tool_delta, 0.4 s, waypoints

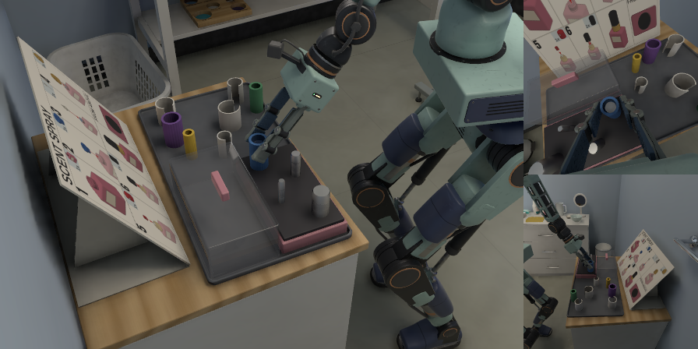R -24 709 820, -58 80 -15, -23 1 97, 42. Camera 803, -2 69 72, 100 3 0

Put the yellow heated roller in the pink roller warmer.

R507500492500500500508
